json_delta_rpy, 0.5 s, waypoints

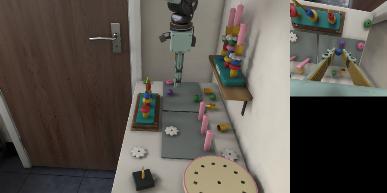R 782 670 91, 2 1 -100, 0 100 1, 30. Base. Camera 711 -254 599, -7 84 -54, 100 8 -1

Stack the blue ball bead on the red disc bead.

{"arm": {"position": {"x": -94.8, "y": -139.7, "z": 104.4}, "rotation": {"roll": -0.8, "pitch": 0.9, "yaw": 0.0}, "grip": 0.14}}
